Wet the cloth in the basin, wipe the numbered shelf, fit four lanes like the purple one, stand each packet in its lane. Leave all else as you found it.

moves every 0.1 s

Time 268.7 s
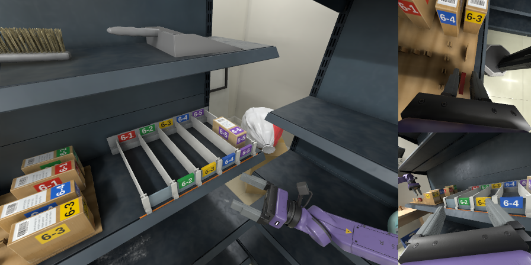C535 R524609335410485541542500591093e626585256 L360607279544586527552500415028e375577192 E500534

L488507493
L496503497499500501500
L499501499
hold
hold
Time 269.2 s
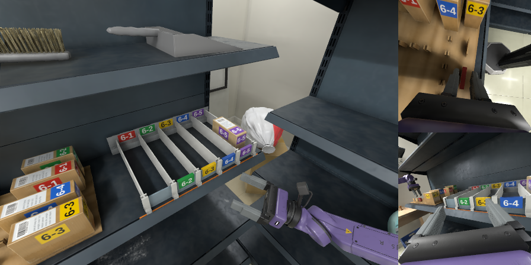C535 R524610335410485541542500591093e626585255 L358608278543587526552500415028e375576191 E500534

hold
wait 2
L500507500
L500515500
L500522500
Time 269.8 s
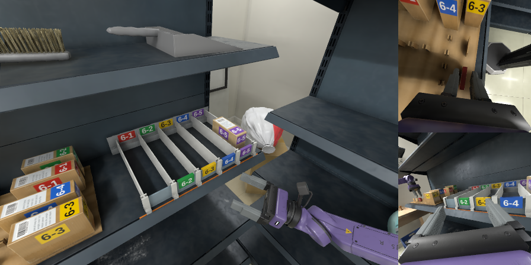C535 R523610335410485541542500591093e626585255 L358611278543587526552500415028e375576191 E500534

L500525500
L500523500
L500519500
L500513499
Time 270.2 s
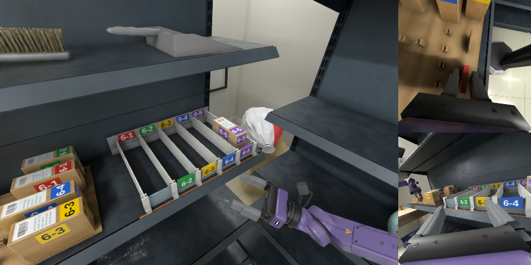C535 R524610335410485541542500591093e626585255 L358618278543587526552500415028e375579191 E500534

hold
hold
hold
hold
L500500500500500500496
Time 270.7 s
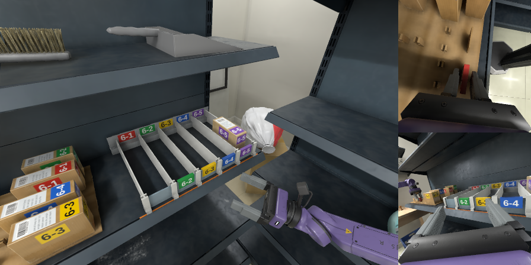C535 R523610335410485541542500591093e626585255 L358619278543587526552500415028e376579190 E500534

hold
L500500500500500500496
hold
L500500500500500500496
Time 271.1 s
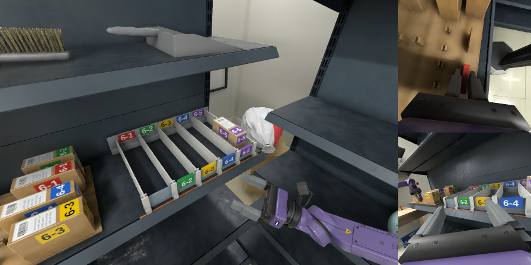C535 R523610335410485541542500591093e626585255 L358619278543587526552500415020e376579190 E500534

hold
L500500500500500500496
hold
L500500500500500500496
L500500500500500500505
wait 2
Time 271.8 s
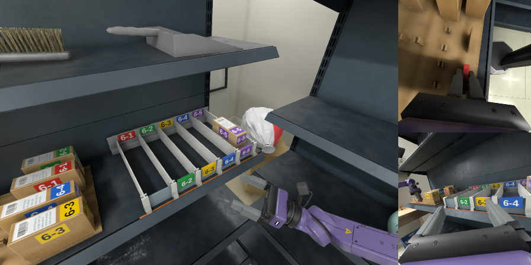C535 R523610335410485541542500591093e626585255 L358619278543587526552500415015e376579190 E500534

L499490500e500495500
L499482500e499492502
L502476501e499491502
L510476502500502500500
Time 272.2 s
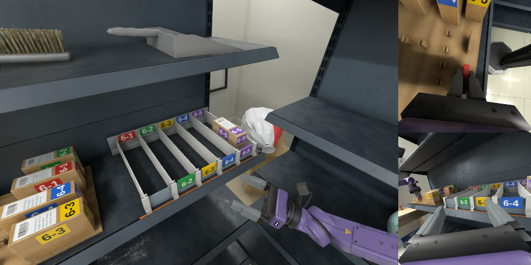C535 R524610335410485541542500591093e626585256 L358614278543587526552500415015e376578191 E500534

L523474504500504499500
L538473505500507498500
L553471505500509498500
L564472505501510497500e501505498
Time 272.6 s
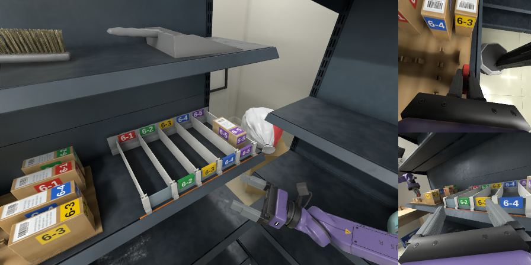C535 R524610335410485541542500591093e626585256 L370606279545586523546499411015e376577191 E500534

L572476504501510497500e501507498
L575480505501509497500e498510502
L576485509501508497500e493513509
L576488514501506497500e488513517
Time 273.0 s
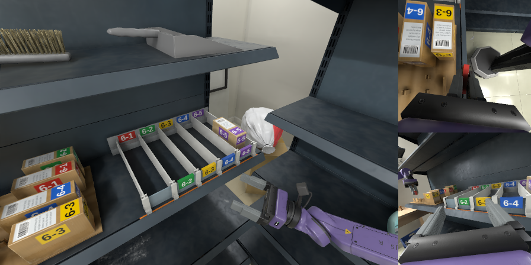C535 R523610335410485541542500591093e626585256 L393600281549585519538499407015e375580191 E500534

L575492521500505497500e481512530
L574494527500504498500e476508540
L571497533e473501552
L569499537e474496561
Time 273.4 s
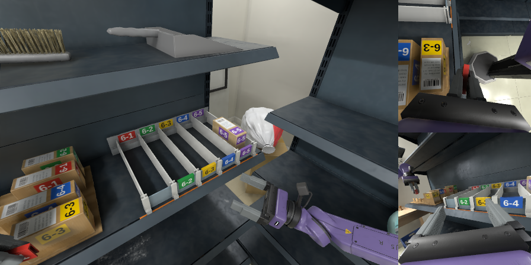C535 R523610335410485541542500591093e626585256 L416598289551584517534498406015e369582202 E500534

L567501541
L565502544500498500500
L563504548501497500500
L561506550501495501500
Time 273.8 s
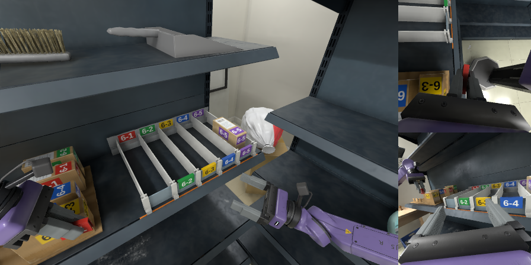C535 R524610335410485541542500591093e626585256 L436599303550585517535498406015e362580226 E500534

L559508552501493501500
L557510554501492501500
L554512555501490501500
L551514556501489501500
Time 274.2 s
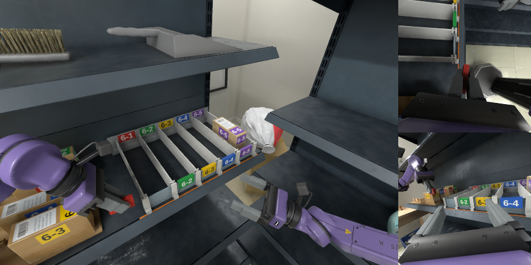C535 R523610335410485541542500591093e626585256 L453602319547586521542499409015e364578253 E500534

L546515552500489501500e529500569
L541515548500489502500e529501559
L534513540501491501500e527504547
L526511532501493501500e523501535
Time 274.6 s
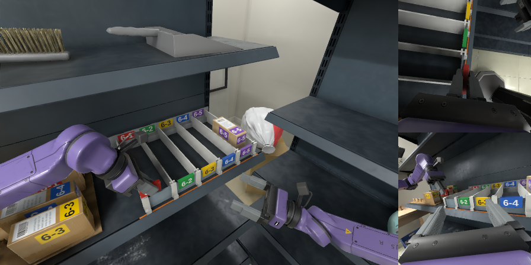C535 R523610335410485541542500591093e626585255 L466606333543587526552499415015e373577273 E500534

L516507520501495500500e515501521
L508504511
hold
hold
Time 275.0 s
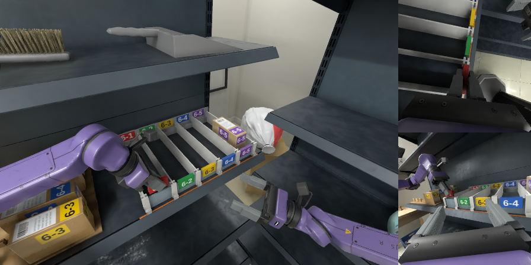C535 R523610335410485541542500591093e626585256 L469608337542586527555500416015e377578278 E500534

hold
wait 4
L500503500
L500507499
L500510499
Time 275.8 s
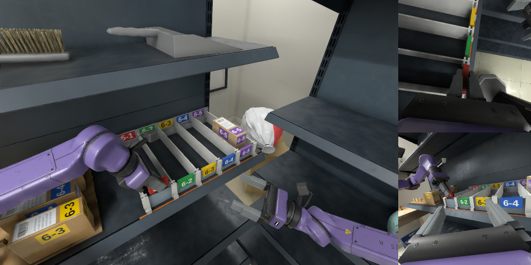C535 R523610335410485541542500591093e626585256 L469609337542586527555500416015e377578278 E500534

L500511499
L500511500
L500510500
L500508500
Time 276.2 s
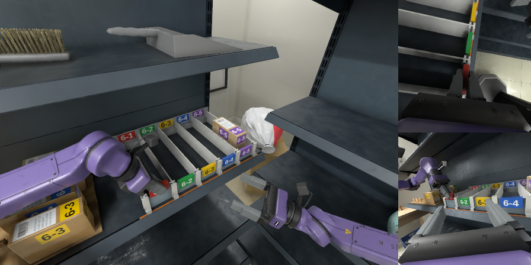C535 R523610335410485541542500591093e626585256 L469612337542586527555500416015e376579277 E500534

hold
hold
hold
hold
L500506500
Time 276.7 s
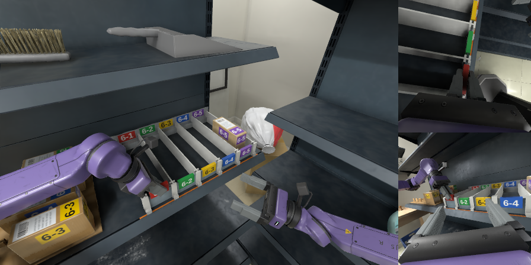C535 R523610335410485541542500591093e626585256 L469613337542586527555500416015e376580277 E500534

L500513500
L500517500
L500516500
hold
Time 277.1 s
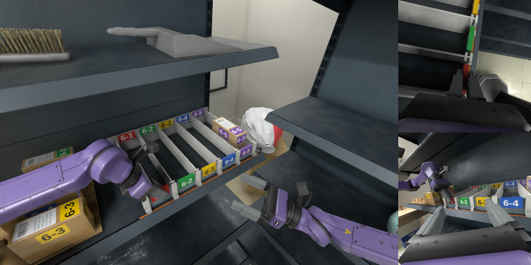C535 R523610335410485541542500591093e626585256 L469618337542586527555500416015e376581277 E500534

L500505499500500500513
hold
hold
hold
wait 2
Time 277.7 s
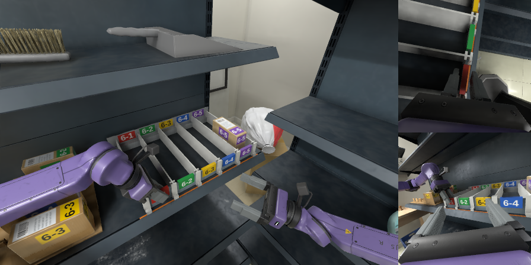C535 R523610335410485541542500591093e626585256 L469619337542586527555500416028e376582277 E500534

R500497502499502498500 L500490500
R499494505497505495500 L500479500
R499490509495509491500 L500469500
R500487511493512488500 L500465500
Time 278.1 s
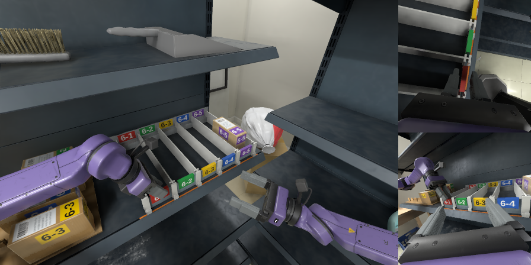C535 R523608336412492547547500588093e627584254 L469613337542586527555500416028e376580277 E500534

R501484513491514486500 L494467499503501496500
R502483513490515484462 L487469497506501491500
R503482512489515484500 L474468494510501485500
R503482511488514484500 L463466491512500481540
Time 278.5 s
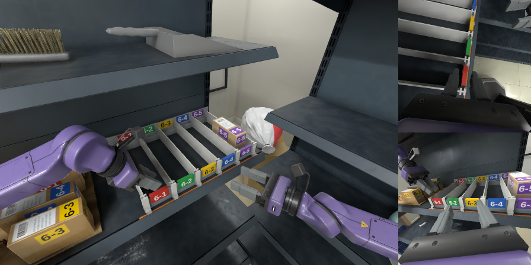C535 R524603341421511560560501580055e627582251 L464602336551580532554500416028e372578272 E500534

R505481510487514484500e500496503 L452466488513500479540
R507480509487514485500e498494508 L446467486514499479540
R507480508486514485500 L441470484514499479526
R508480507486514486500 L439471482514497479500
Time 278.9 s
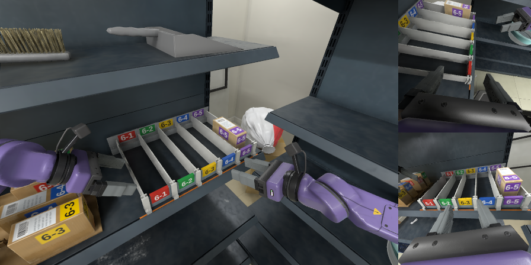C535 R526597344434533567571501570055e627580252 L448592332567561543554500416094e363580247 E500534

R507480506486514486500 L437473480514496480500
R507481505486514487500 L436475478514495480500e507499413
R506484504488512490500 L437476477515494480500e513505421
R504488503490509493500 L439476476515494480500e517511431
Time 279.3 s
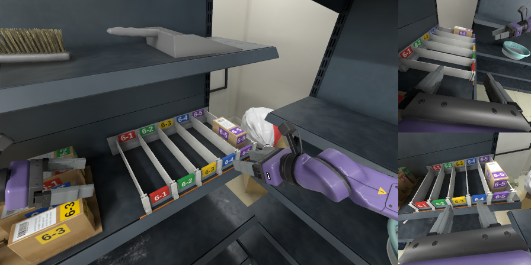C535 R528591345449550569580500559055e625575259 L428584325575538555559500419094e363579219 E500534

R503493501 L442477476515493481500e520518441
R502496501497503497500 L446478476514493482500e520527454
L455482480512494485500e517532467
R500500500 L466486484509496488500e513531480
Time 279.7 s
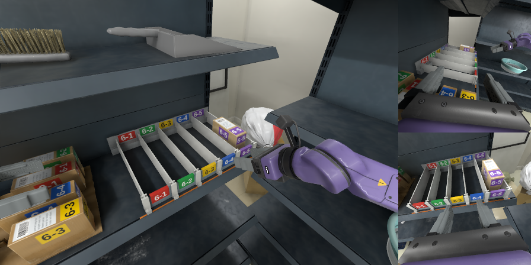C535 R528589345453555569582500557055e624573262 L411577318575515565565500424094e369586202 E500534

R500500500500500500500 L480492490506498493500e508522491
hold
L497499499
hold
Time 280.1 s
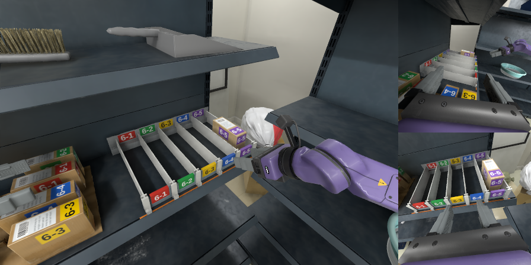C535 R528589345453555569582500557055e623573261 L407576316575509566566500425094e371592199 E500534

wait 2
B500500502
B500500509
B500500521
R499500500 L499500499 B500500533
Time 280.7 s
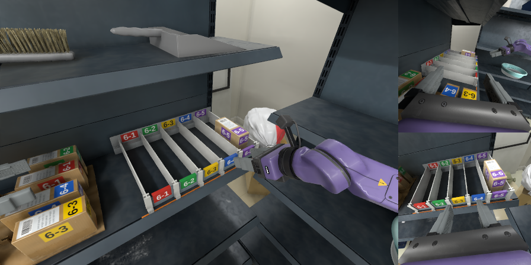C535 R528589345452554569582500557055e623573261 L407576316575509566566500425094e371592199 E500534

R498500500 B500500544
B500500553
L499500499 B500500562
R499500500 B500500569
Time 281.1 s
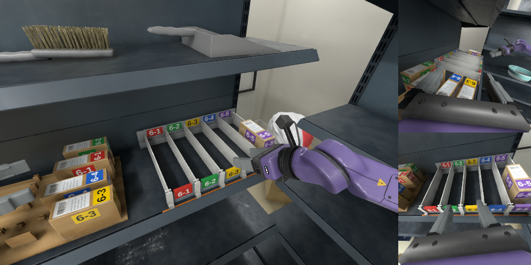C535 R528589345453555569582500557055e623573262 L407576316575509566566500425094e371592199 E500534

B500500576
L499500499 B500500580
R499500500 B500500584
B500500585
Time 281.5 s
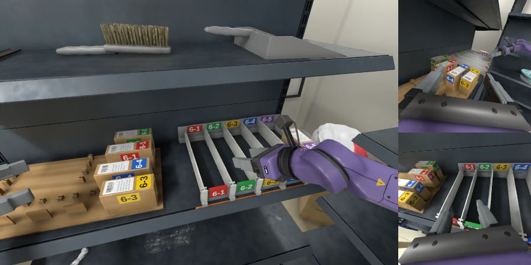C535 R528589345453555569582500557055e623573262 L407576316575509566566500425094e371592198 E500534

B500500586
B500500584
B500500582
B500500577
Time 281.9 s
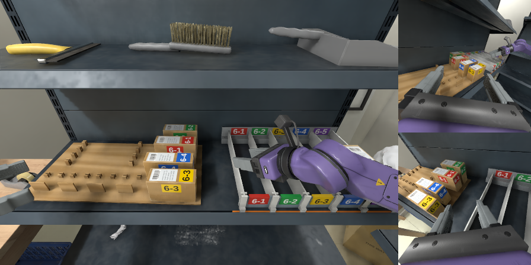C535 R528589346453555569582500557055e623573262 L407576316575509566566500425094e371592198 E500534

B500500571
B500500564
B500500555
L501500500 B500500546
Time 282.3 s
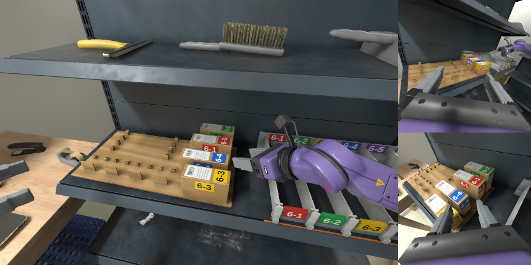C535 R528589346453555569582500557055e623573262 L407576316575509566566500425094e371592198 E500534

R501500500 L501500501 B500500535
L502500501 B500500524
R502500500 B500500512
R502500499 L502500501
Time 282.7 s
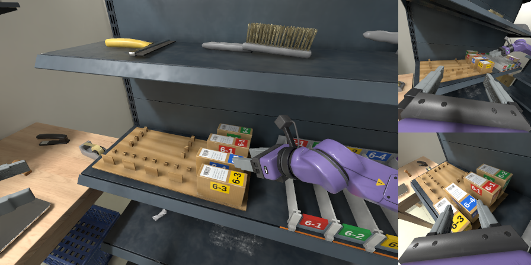C535 R528589346453555569582500557055e623573262 L407576316575509566566500425094e371592199 E500534

hold
hold
hold
hold
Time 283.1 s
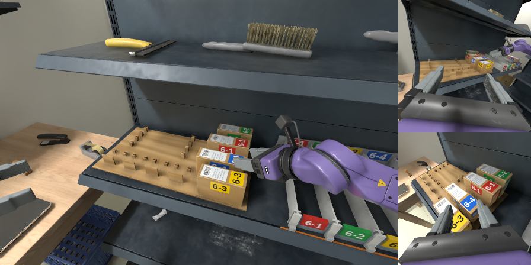C535 R528589345453554569582500557055e624573261 L407576316575509566566500425094e371592199 E500534

R496500503499497499500
R492500507497493498500
R485501512496487496500
R481501516494482495500
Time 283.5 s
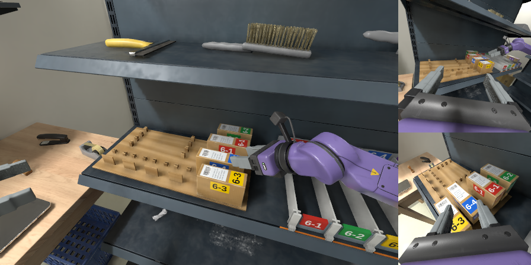C535 R525590348449558563578500563055e622572264 L407576316575509566566500425094e371592199 E500534

R478502519494479494500
R477502519494477494500
R477502519495476494500
R478503518496476494500
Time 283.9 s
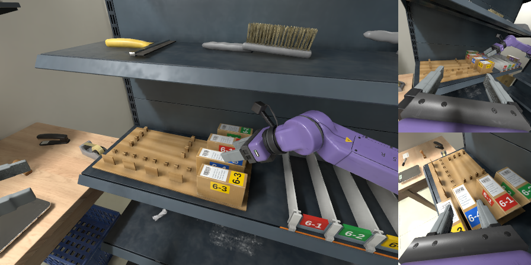C535 R518590354439565545560500580055e616570274 L407576316575509566566500425094e371592199 E500534

R480505518497476494500
R482507516497477495500
R486508513498480496500
R489507509499485497500
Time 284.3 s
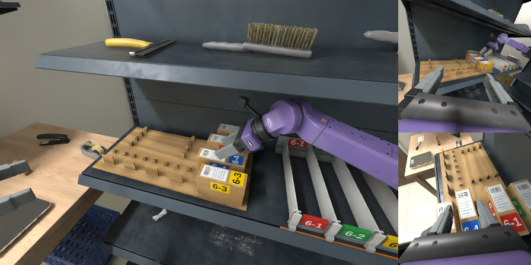C535 R513592358434570527539500592055e608569283 L407576316575509566566500425094e371592199 E500534

R494504505500491499500
R497502502
R499500501500498500500
R500500500
